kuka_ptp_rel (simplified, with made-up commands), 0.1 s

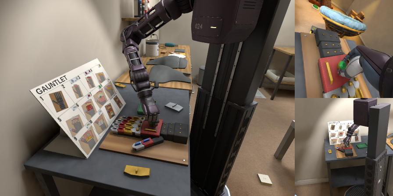R joints 44 47 -100 110 51 -28 -15, 288 -59 64, -1 0 -100, 9 100 0, 13, tips 10 21 104, 13 57 105, 6 38 52, -8 35 48, -18 34 44. Torso joints 835. Base. Camera 605 393 478, -47 -75 -47, -85 53 2

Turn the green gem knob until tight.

PTP_REL {A1 -9.07, A2 -1.33, A3 8.58, A4 2.27, A5 -11.35, A6 -5.90, A7 12.74}
GRIP(0.0)
